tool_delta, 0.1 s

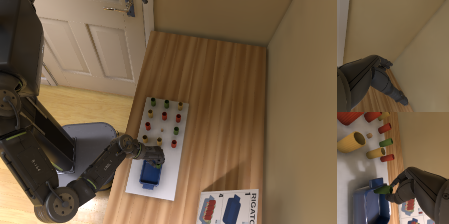R -18 1098 281, 25 87 -43, 90 -4 44, 10, tips 12 23 105, 13 55 106, 6 37 56, -9 35 50, -18 34 45. L -36 635 702, 79 34 -50, -46 -19 -87, 81, tips 13 10 103, 18 -89 104, 3 -89 105, -11 -90 102, -24 -88 86. Camera 1165, 2 91 42, 100 -2 0

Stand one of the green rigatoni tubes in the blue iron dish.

R498500497500500500503t500499500i500503500m500500500r500500500l500500500 L500500500500500500500
